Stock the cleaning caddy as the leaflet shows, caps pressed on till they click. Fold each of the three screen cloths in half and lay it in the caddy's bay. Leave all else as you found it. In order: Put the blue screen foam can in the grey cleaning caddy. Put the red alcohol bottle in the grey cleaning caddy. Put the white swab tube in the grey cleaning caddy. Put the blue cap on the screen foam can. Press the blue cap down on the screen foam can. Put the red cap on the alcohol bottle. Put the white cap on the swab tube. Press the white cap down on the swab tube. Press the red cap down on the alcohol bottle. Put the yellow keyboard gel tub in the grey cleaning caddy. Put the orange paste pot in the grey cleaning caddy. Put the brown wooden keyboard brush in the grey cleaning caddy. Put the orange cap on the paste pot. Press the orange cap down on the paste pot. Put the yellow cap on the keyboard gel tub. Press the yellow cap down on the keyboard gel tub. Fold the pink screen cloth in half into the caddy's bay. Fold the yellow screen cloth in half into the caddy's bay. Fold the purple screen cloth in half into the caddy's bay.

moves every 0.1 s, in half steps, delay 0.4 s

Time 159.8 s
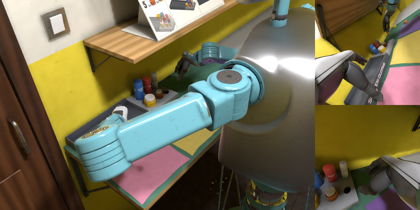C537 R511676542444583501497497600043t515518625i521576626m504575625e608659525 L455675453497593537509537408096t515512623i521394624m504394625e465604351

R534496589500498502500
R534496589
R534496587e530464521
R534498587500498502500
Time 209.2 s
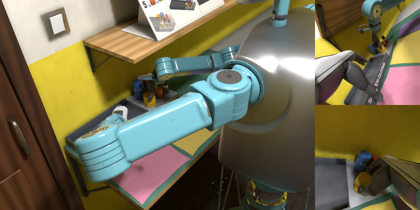C537 R475684515474597499487497599046t515515624i521576625m504576625e561646511 L455675453497593537509537408096t515512623i521394624m504394625e465604351

R500500500t500499500i500501500m500501500
Rt500499500i500502500m500501500
Rt500498500i500502500m500502500
Rt500498500i500503500m500503500
Rt500495500i500506500m500507500
Ri500507500m500507500
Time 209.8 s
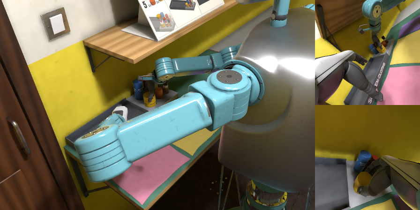C537 R475684515474597499487497599047t515514624i521576625m504576625e561647511 L456675453497593537509537408096t515512623i521394624m504394625e465604351

Rt500497500i500505500
hold
hold
hold
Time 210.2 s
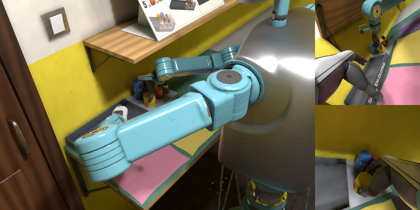C537 R475684515474597499487498599053t515511624i521580625m504580625e561647511 L455675453497593537509537408096t515512623i521394624m504394625e465604351

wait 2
R500496500
R500490500
R500484500
R500482500
R500482500
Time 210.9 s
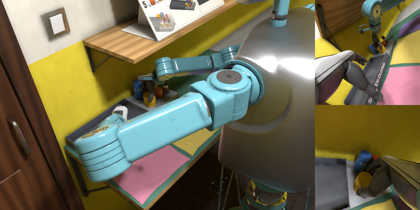C537 R475684515474597499487498599061t515508624i521585625m504585625e561647511 L455675453497593537509537408096t515512623i521394624m504394625e465604351

R498484498
R496488498
R496492498
hold
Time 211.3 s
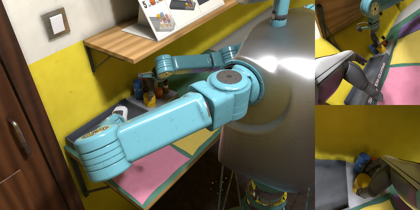C537 R475681515474597499487497599061t515508624i521585625m504585625e561646511 L455675453497593537509537408096t515512623i521394624m504394625e465604351

hold
hold
Rt500506500i500495500m500495500
hold
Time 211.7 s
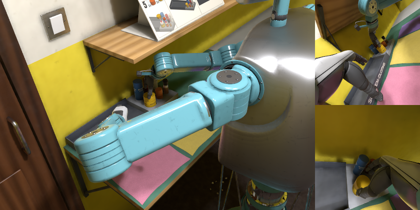C537 R475679515474597499487497599061t515508624i521585625m504585625e560645511 L455675453497593537509537408096t515512623i521394624m504394625e465604351

Rt500506500i500495500
Rt500505500i500495500m500495500
Rt500504500i500495500m500495500
Rt500504500i500495500
Rt500504500i500495500m500496500
Rt500504500i500495500m500496500
